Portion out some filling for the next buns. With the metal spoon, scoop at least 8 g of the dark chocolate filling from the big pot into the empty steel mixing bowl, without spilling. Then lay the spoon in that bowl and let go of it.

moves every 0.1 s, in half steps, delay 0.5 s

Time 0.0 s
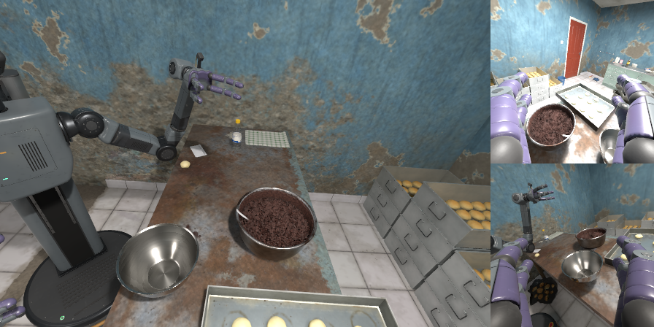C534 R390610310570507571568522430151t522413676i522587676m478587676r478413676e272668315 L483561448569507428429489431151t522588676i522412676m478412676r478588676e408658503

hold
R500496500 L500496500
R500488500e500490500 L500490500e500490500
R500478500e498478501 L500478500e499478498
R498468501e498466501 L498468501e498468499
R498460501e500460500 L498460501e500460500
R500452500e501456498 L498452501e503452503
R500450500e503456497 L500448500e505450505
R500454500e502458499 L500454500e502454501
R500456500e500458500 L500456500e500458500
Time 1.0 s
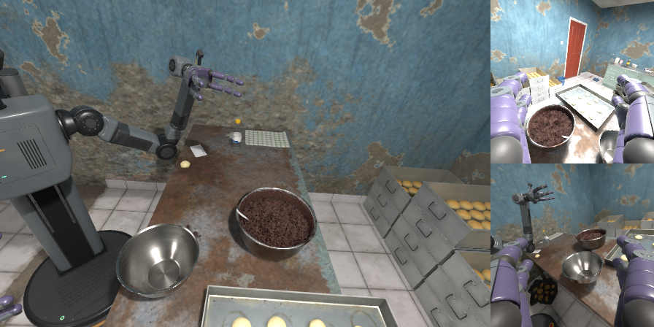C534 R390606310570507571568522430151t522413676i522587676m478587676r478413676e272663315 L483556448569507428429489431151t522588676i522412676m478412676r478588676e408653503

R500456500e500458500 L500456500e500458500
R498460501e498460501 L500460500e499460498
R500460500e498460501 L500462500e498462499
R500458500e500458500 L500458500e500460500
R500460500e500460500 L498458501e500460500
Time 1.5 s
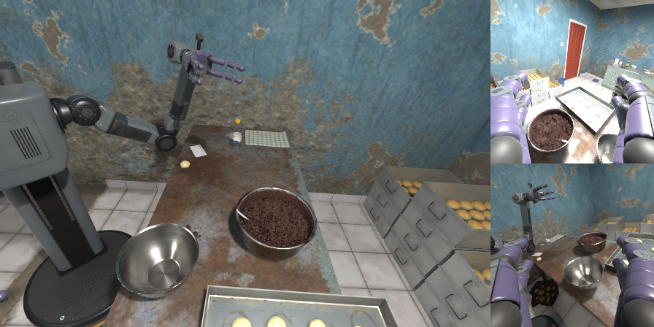C534 R390594310570507571568522430151t522413676i522587676m478587676r478413676e273654315 L483544448569507428429489431151t522588676i522412676m478412676r478588676e409643503

R500460500e500460500 L498460501e500460500
R500462500e500460500 L499462498e498462501
R498460501e500460500 L499460498e500460500
R498460501e500462500 L500460500e500460500
R500460500e500460500 L500460500e500462500
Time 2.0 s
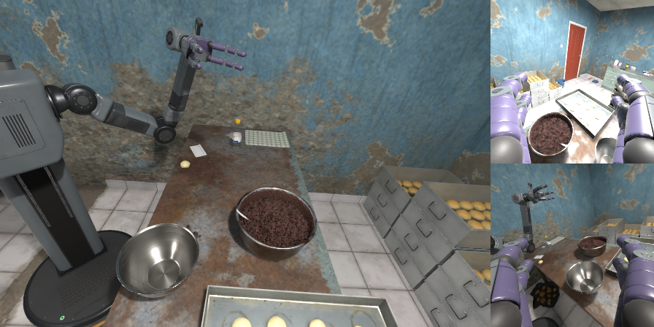C534 R390582310570507571568522430151t522413676i522587676m478587676r478413676e273642315 L483533448569507428429489431151t522588676i522412676m478412676r478588676e409631503

R500460500e500460500 L500460500e500460500
R500460500e500460500 L500460500e499462498
R500460500e500460500 L498460501e499462498
R500460500e500460500 L498460501e500460500
R500464500e499462502 L500464500e498464499
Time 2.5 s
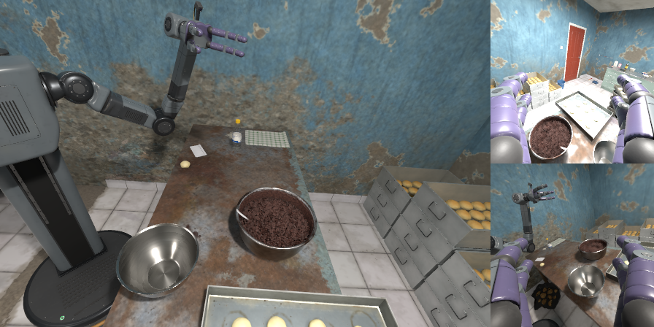C534 R390572310570507571568522430151t522413676i522587676m478587676r478413676e272631315 L483522448569507428429489431151t522588676i522412676m478412676r478588676e409620503

R498472501e495464505 L500472500e493470496
R498484501e497476505 L500482500e495482495
R500494500
hold
hold
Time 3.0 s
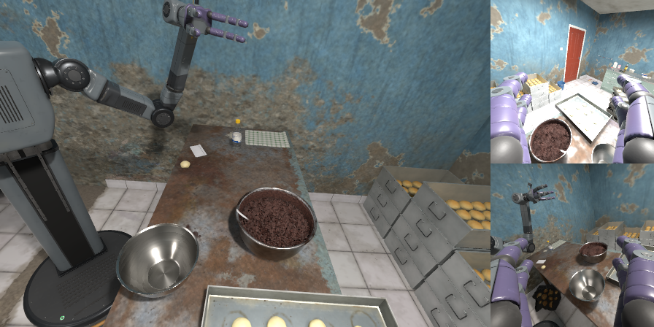C534 R390561310570507571568522430151t522413676i522587676m478587676r478413676e272620315 L483511448569507428429489431151t522588676i522412676m478412676r478588676e409609503

hold
hold
hold
hold
hold
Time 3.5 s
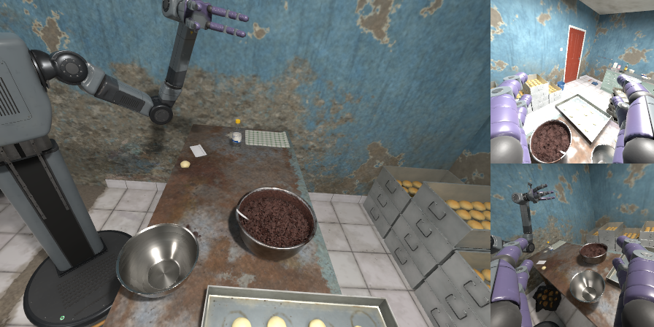C534 R390558310570507571568522430151t522413676i522587676m478587676r478413676e272615315 L483508448569507428429489431151t522588676i522412676m478412676r478588676e408605503

hold
hold
hold
hold
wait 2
L506526498498498509500t500495500i500505500m500505500r500495500
